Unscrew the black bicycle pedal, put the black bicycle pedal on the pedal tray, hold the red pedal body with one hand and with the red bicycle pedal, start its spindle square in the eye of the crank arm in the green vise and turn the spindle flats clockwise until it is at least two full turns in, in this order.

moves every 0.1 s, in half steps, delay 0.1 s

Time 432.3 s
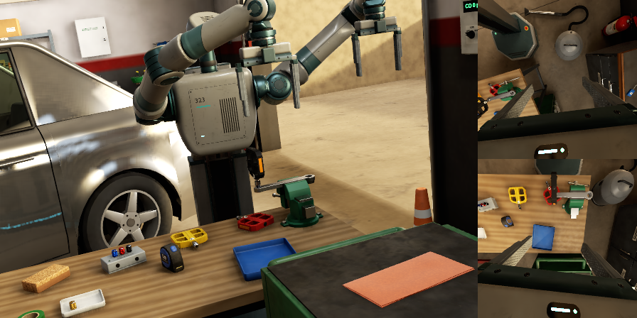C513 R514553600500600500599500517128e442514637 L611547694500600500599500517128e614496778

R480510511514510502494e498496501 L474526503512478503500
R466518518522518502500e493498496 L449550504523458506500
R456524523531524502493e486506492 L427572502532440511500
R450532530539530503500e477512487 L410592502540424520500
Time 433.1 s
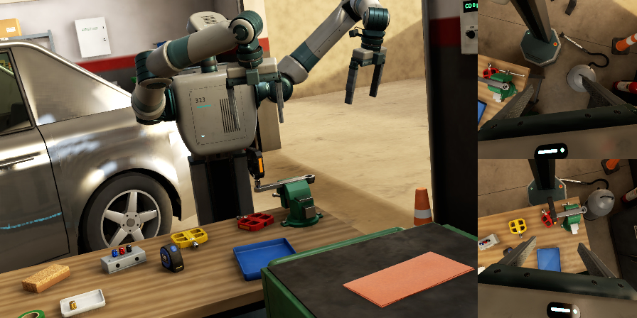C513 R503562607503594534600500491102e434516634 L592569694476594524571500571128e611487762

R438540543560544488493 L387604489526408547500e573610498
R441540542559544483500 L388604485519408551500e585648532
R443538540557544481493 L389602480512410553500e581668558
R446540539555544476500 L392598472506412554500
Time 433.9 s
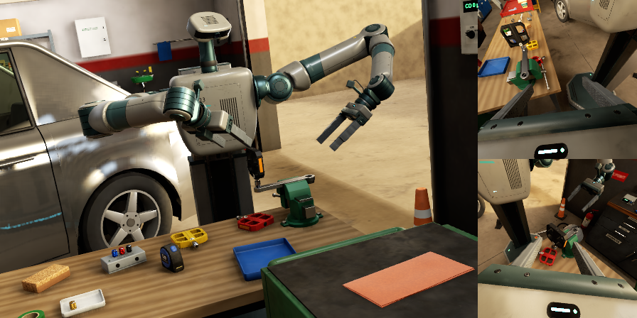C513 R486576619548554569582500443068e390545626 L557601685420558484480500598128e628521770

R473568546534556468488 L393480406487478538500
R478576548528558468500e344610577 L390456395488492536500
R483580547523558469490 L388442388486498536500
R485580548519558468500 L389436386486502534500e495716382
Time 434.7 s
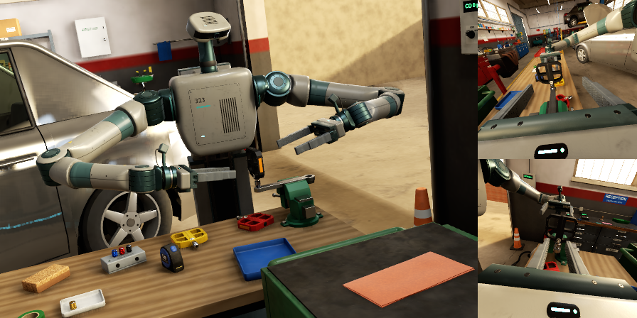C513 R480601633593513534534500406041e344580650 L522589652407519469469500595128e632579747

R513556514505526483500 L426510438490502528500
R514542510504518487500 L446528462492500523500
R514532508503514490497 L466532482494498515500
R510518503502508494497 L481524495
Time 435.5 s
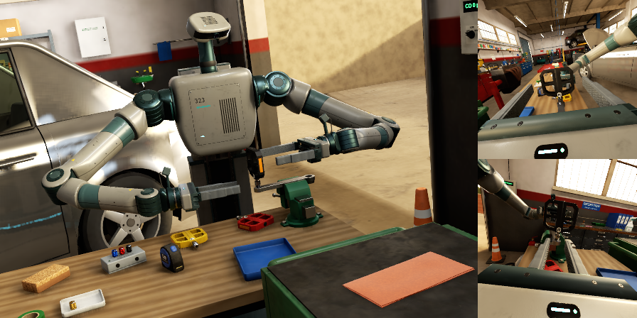C513 R483612635599501517517500401038e341598661 L508593641405500470470500595128e620605731

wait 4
L499498504
R499496504 L499496504
hold
hold
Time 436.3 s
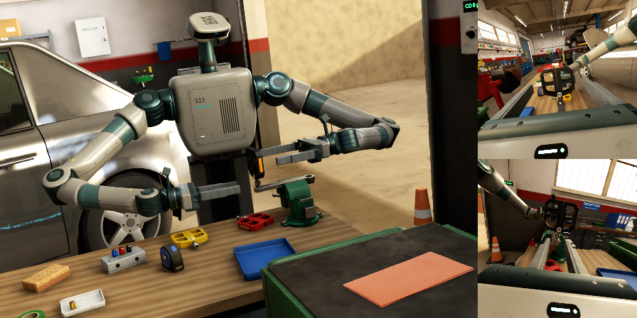C513 R483612635599501517517500401038e341598661 L508593641405500470470500595128e620605731

hold
hold
R505498505499510498500 L494500500
R515498513499522498500 L488500499498500501497
R530498521499542498500 L482500497
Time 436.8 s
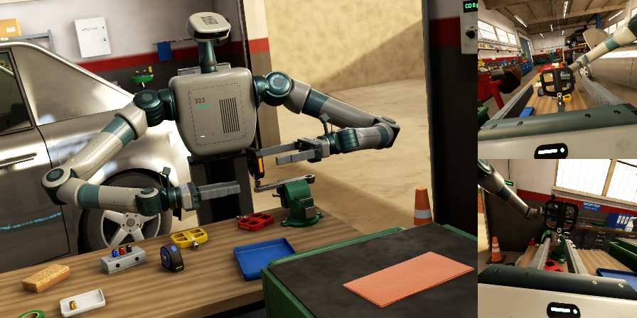C513 R484611635599500515515500401038e341599662 L508593641405500470470500595127e619605731

R541496524499558498500 L480500497498500499497
R548494522501570498500 L478500496500500500500
R551492512501574498500e551604541 L476500495
R551492504501576498500e587640551 L474500495500500500497
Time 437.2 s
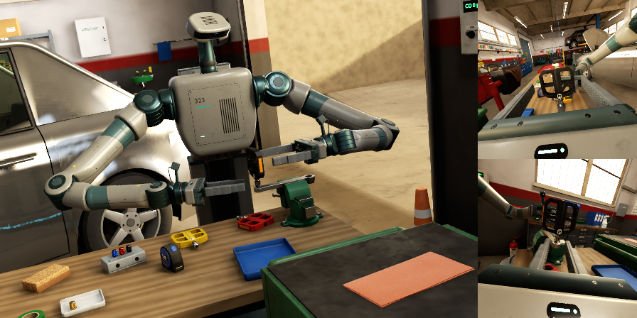C513 R491611638599499483483499401038e342610669 L505593640405500470470500595122e618606728

R545494494500580500500e627668565 L473502492
R539498488500586500500 L471502492
R525498484502590501500e699674591 L471500494
R515498483502594499500e723656602 L472500494
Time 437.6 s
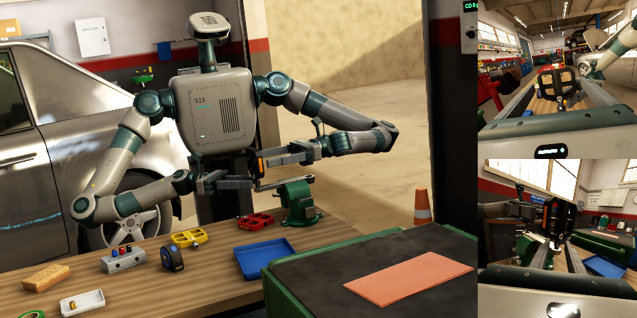C513 R498611638585499448448499415038e358630676 L501594639405500470470500595119e617607725

R504496485502596499500e736628614 L476500495500500500497
R497496487501596498500e740600621 L481500495
R494496490501586498500 L486500498
R493498496501568498500
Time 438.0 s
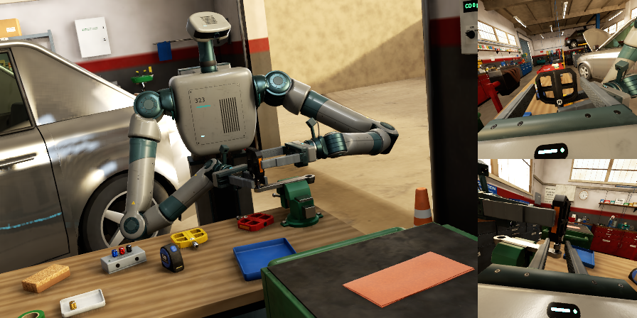C513 R500611634548499412412500452038e393653693 L497594637405500470470500595116e615608722

R494498498500546500500
R494498500500526500500
hold
L496498501
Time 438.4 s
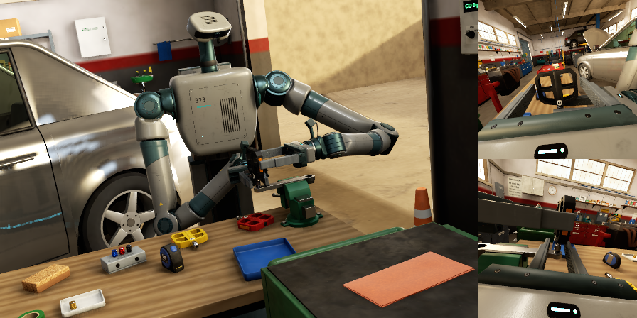C513 R499610634519499402402500481038e415657704 L496594637405499470470500595116e615608721

hold
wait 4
L496498501
hold
hold
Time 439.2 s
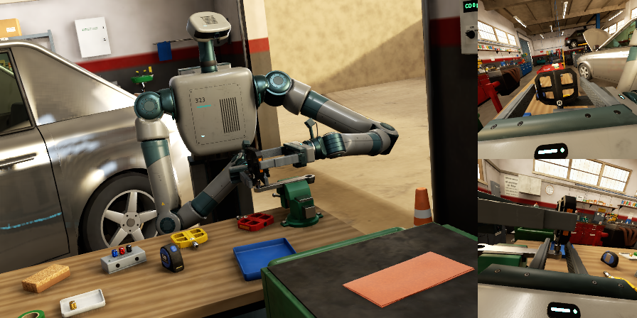C513 R499610634517500401401500483038e417657705 L496594637405500470470500595116e615608721

hold
R498498501500500500462 L498498501500500500460
R498498499500496500500 L500498500500500500460
R500498500500478500500 L500498500500500500460
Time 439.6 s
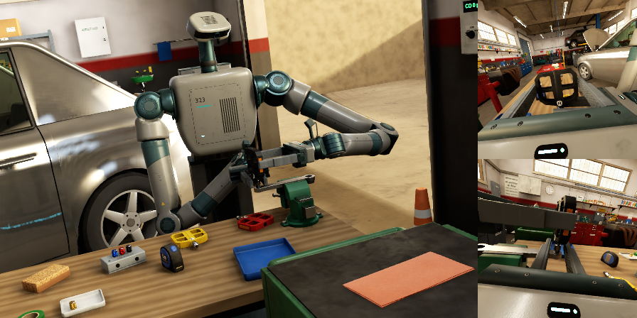C513 R499611634517500401401500483019e417657705 L496594637405499470470500595100e615608721

R504498501500454500500 L498500501500498500490
R508498502500432500500 L498498501501498498490
R510498503500418500500 L498498501501500498490
R509498505498412499500
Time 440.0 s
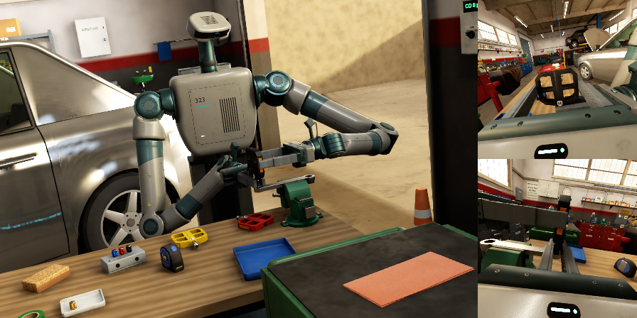C513 R500611634548500412412501452017e394653694 L496594637405500469469500595099e615608721

R510498507498410501500
R508498508498410501500
R507498510499410502500
R507500512500412500500 L498498501500500500500
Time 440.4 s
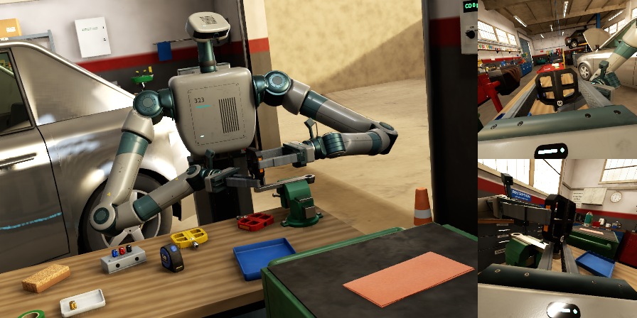C513 R501611635585499448448500415017e362630673 L496594637405500470470500595099e615608721

R504500514502414501500
R503498513502414501500
R501498513499414502500
R498498514499414502500
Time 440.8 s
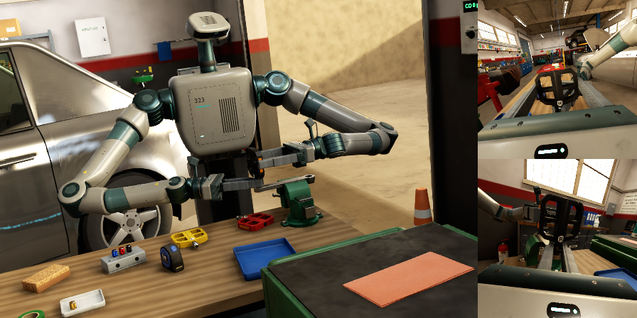C513 R502610637600499490490500400017e352611661 L496594637405500470470500595099e615608721

R496498513499414502500
R496498513499412502500
R494498513498412501500
R492498512498410499500
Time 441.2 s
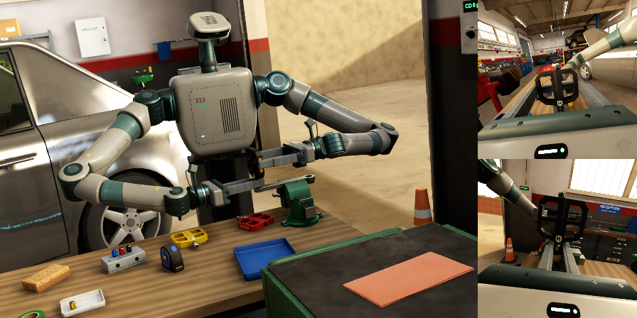C513 R502610639589499546546500411017e365591640 L496594637405500470470500595099e615608721

R491498510498412499500e676472429
R491498510498418499500e683476441
R492498508498428499500
R492498506498444499500 L498498501
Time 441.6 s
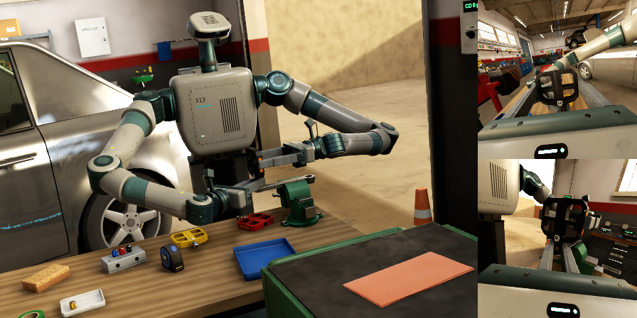C513 R500610640561499579579500439017e386587632 L496594637405500470470500595099e615607721

R495498505498460499522
hold
R497498503498498499500
R501498502500522500500
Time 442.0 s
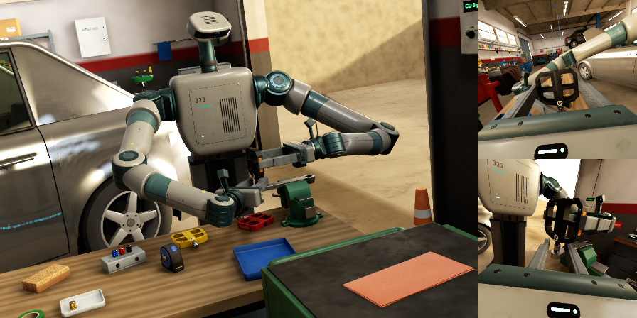C513 R500610641542500591591500458039e405586629 L496594637405500470470500595099e615607721

R502498499500546500500
R505498497500568500500e342512529
R506496493500584500500
R507496491500592500500
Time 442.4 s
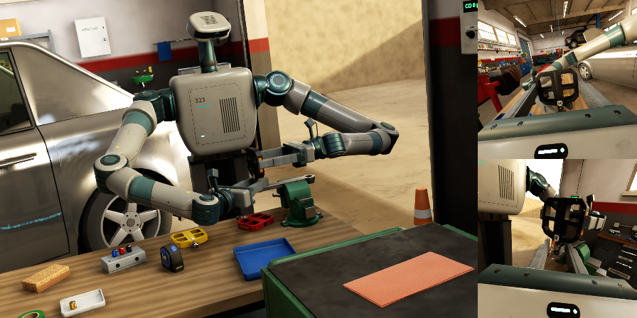C513 R501610641563500578578500437039e392587631 L496594637405500470470500595099e615607721

R505498489500596500500
R503498488500596500500e352542585
R501496488501594498500e379556591
R499496487501594498500
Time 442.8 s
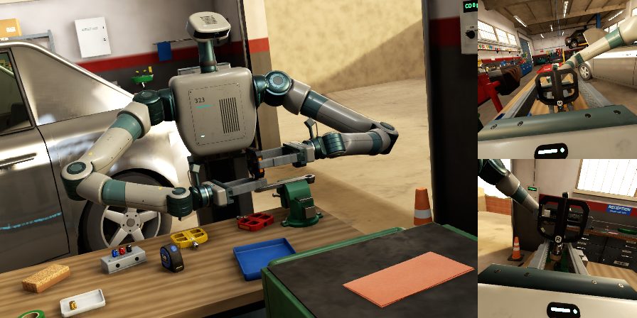C513 R502610639596500529529499404039e359593645 L496594637405500470470500595099e615607721

R497500487502592501500
R495500488502592501500
R493500488500592500500
R493498488501594498500
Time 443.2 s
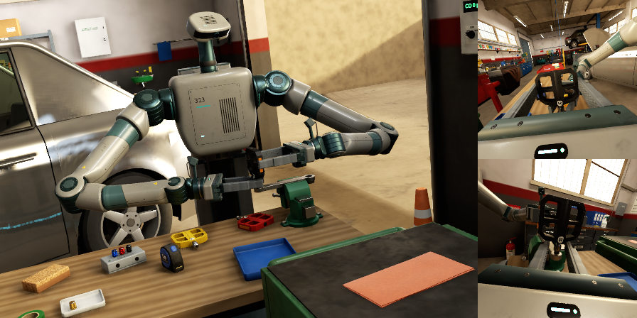C513 R503610637599500485485500401039e352605657 L496594637405500470470500595099e615607721

R491498487501596498500
R489496487501598498500
R485496487501600498500
R482496489501600498500
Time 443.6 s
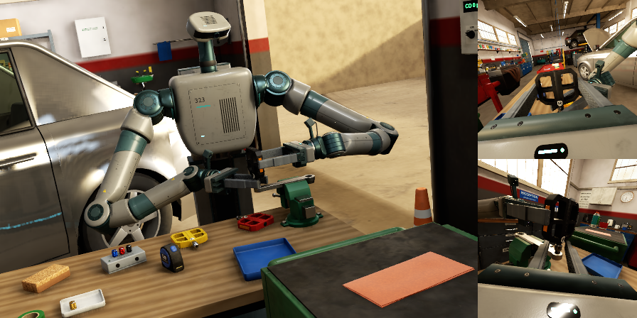C513 R502610635574500433433499426039e372640680 L496594637405500470470500595099e615607721

R481498493501600498500
R483500495501592498500
R485500500501580498500
R489500503501558498500
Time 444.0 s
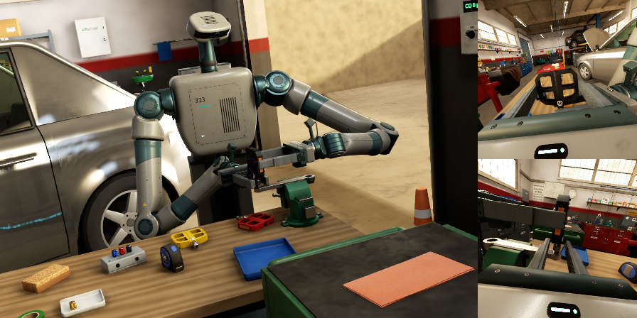C513 R500610633537500407407499463039e399655697 L496594637405500470470500595099e615608721

R493498504501534498500
hold
hold
R498498501500502500500
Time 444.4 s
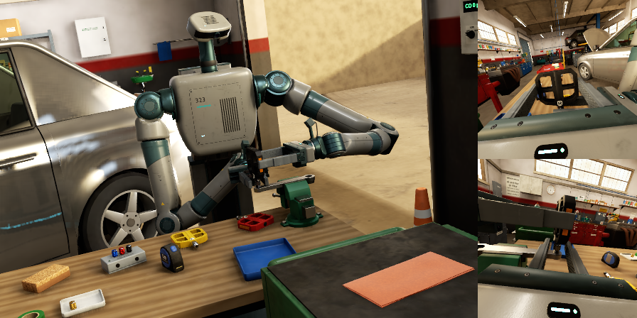C513 R499610633518500402402500482039e416658707 L496594637405500470470500595099e615607720

hold
R499498502500498500461
R502498501500478500500
R504498501500456500500
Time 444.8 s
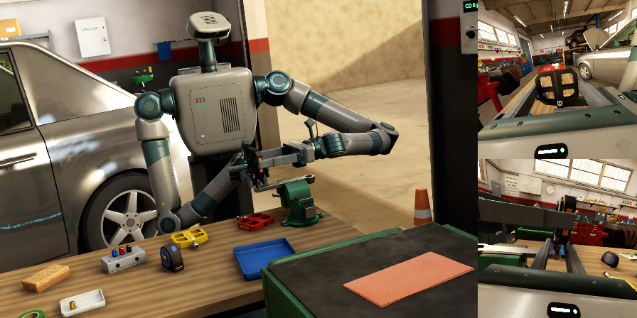C513 R499610633518500402402500482019e417658707 L496594637405500470470500595099e615607721

R508498502500432500500
R509498505498418499500
R510498507498410499500
R510498509498408499500
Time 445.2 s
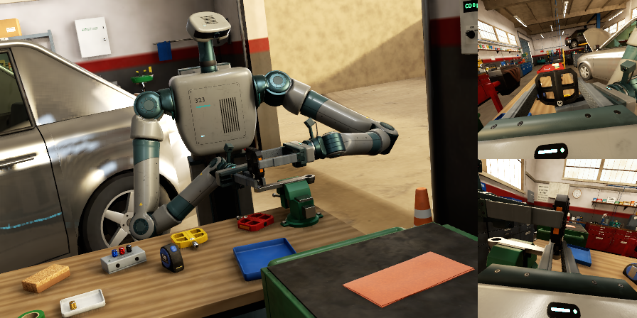C513 R500610634553500415415500447017e395654696 L496594637405500469469500595099e615607721

R507500510499410502500
R507500512499410502500
R505500512499412502500
R504500514500412500500
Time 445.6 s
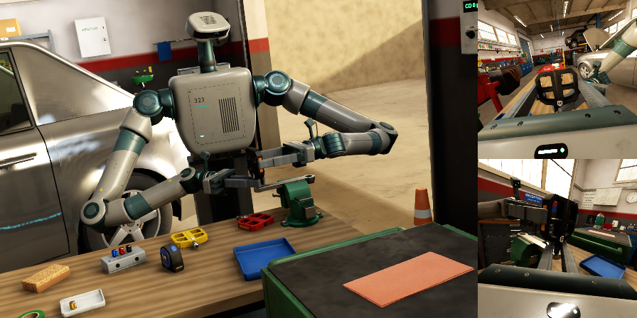C513 R502610636589499454454500411017e362631674 L496594637405500470470500595099e615608721

R503500513500414500500
R500500515499416502500 L498498501
R498500514499416502500
R496500513499414502500
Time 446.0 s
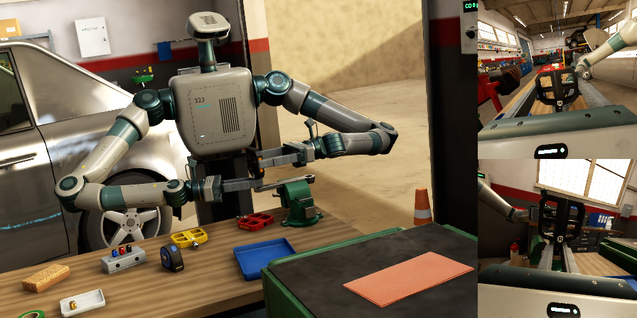C513 R502610638600499509509500400017e353599652 L496594637405500470470500595099e615608721

R496500513499412502500
R494500513499410502500e632442408
R492500512498410501500e657454415
R491500510498410501500
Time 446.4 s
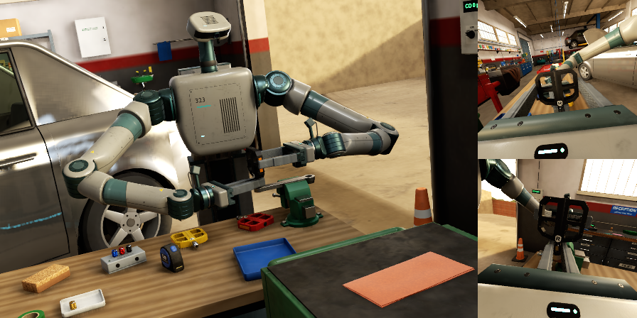C513 R502610640586499552552500414017e365590640 L496594637405500470470500595099e615607721

R491500510498418501500
R490498507498428501500
R492498506498444501500 L498498501
R493498504498460499522
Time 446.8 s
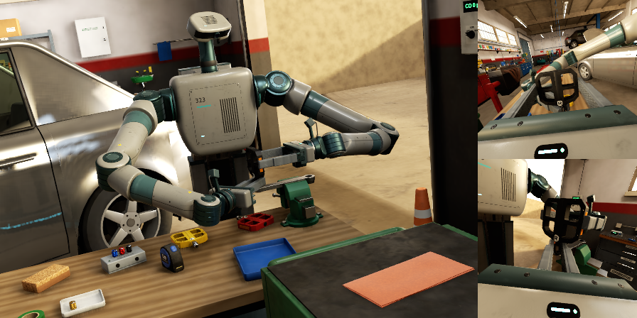C513 R500610641553499585585500447017e393585630 L496594637405500470470500595099e615607721

R495500503498480499500
R498500501498498499500
R501498502500522500500e449496503
R504496499500546500500
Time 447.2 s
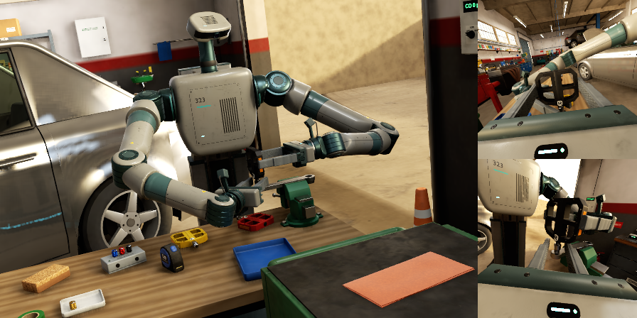C513 R500610641543500590590500457039e405585628 L496594637405500470470500595099e615607721

R505496497500568500500
R506496493500584500500
R507498491500592500500
R505498489500596500500e329534577
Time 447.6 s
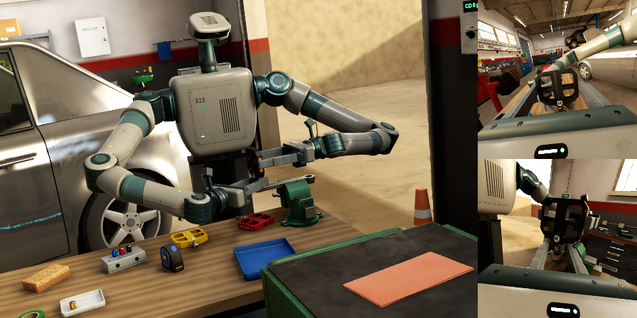C513 R501610640577500564564500423039e377587634 L496594637405500470470500595099e615607721

R503498488501596498500e352544585
R501496488501594498500e379562593
R499498487500592500500
R497500489500590500500
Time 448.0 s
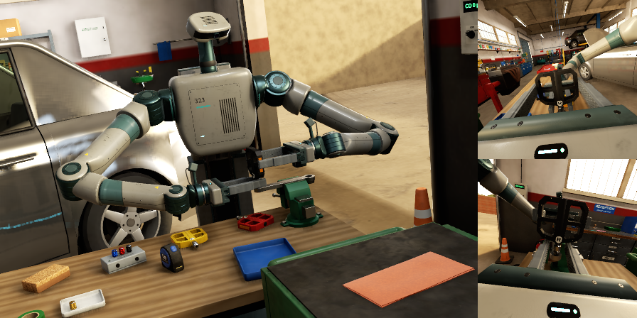C513 R503610638597499523523499403039e359592644 L496594637405500470470500595099e615607721

R495500488500590500500
R493502488500592500500
R493498488501594498500e560678621
R491498487501596498500e604684620
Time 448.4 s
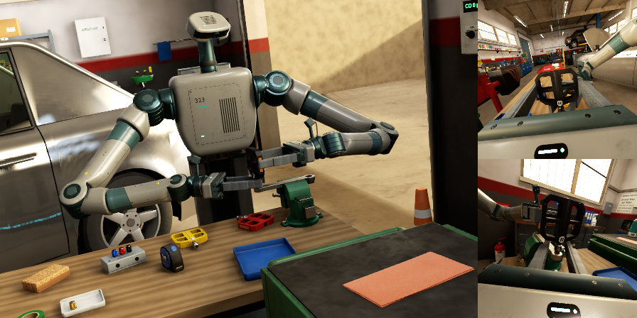C513 R503610637597500474474499403039e352612661 L496594637405500470470500595099e615607721

R487496486501598496500e647682626
R485496486501598496500e688674638
R483496487501600498500
R482498491502600499500
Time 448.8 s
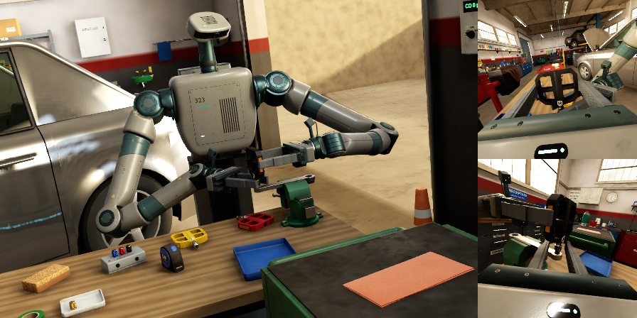C513 R502610634571499429429499429039e372640680 L496594637405500470470500595099e615607721

R480498497502594499500
R483500501502582499500
R487500503501562498500
hold
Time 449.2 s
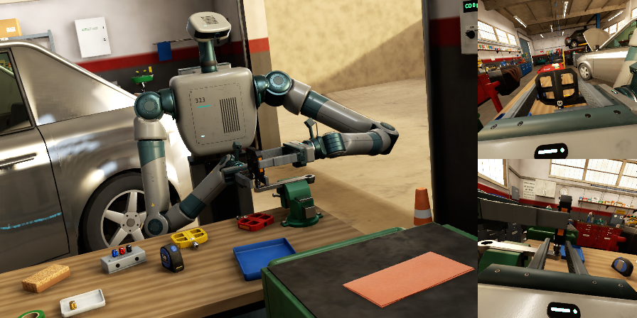C513 R499610633529500404404500471039e406657703 L496594637405500470470500595099e615607720

hold
R496498501500506500500
hold
hold
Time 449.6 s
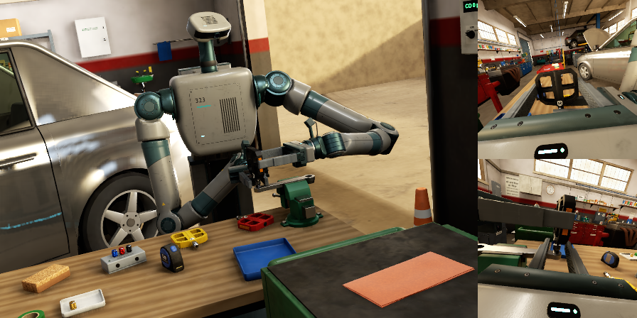C513 R499610633517500402402500483039e417658709 L496594637405500470470500595099e615607720

R501500502500478500461
R505500504500454500500
R505498504500430500500
R509498507500418500500
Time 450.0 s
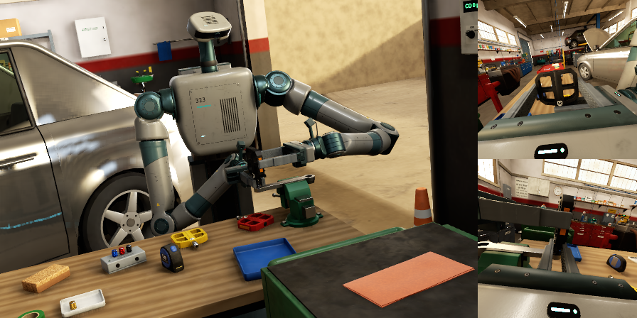C513 R499610633531500405405500469017e411658706 L496594637405500470470500595099e615607720

R510498509498412499500
R509498511498410499500
R507498512498408499500
R507500512499408502500
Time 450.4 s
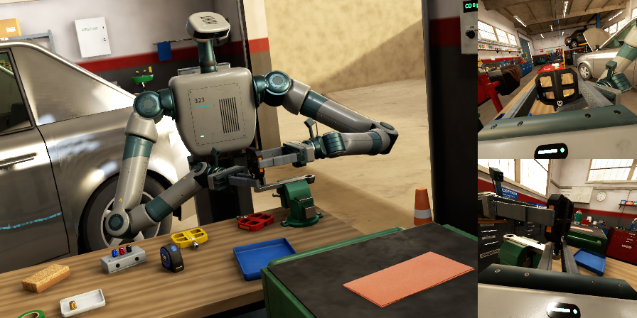C513 R501610635578499437437500422017e370639680 L496594637405500470470500595099e615608721

R504500514499410502500
R502500515499414502500
R501498513500416500500
R498498514500418500500e492354394 L498498501
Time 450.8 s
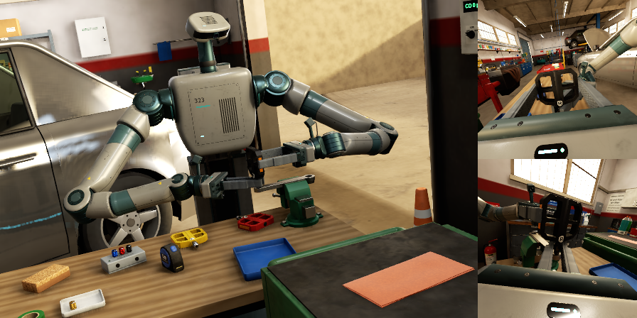C513 R502610637599499484484500401017e352611661 L496594637405500470470500595099e615608721

R496498513499418502500e530378398
R496498513499416502500e564404404
R494500513499412502500
R492500512499410502500
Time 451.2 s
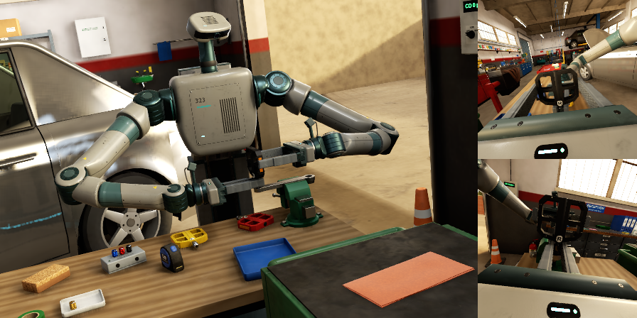C513 R502610639596499526526500404017e356596648 L496594637405500470470500595099e615607721

R493500510498410501500
R491498510498412501500
R490498507498418501500e679472440
R490498507498426501500 L498498501
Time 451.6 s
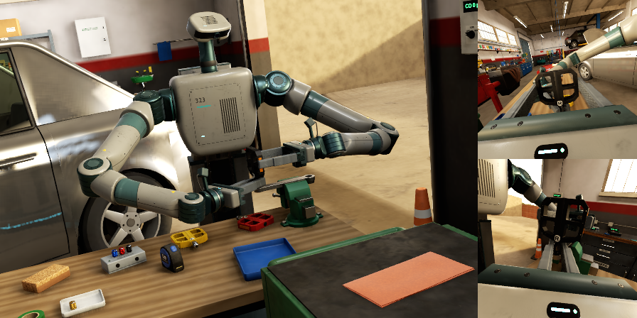C513 R501610640566499575575500434017e386588632 L496594637405500470470500595099e615607721

R492498506498442499500
R493498504498458499522
hold
R497500503498496499500
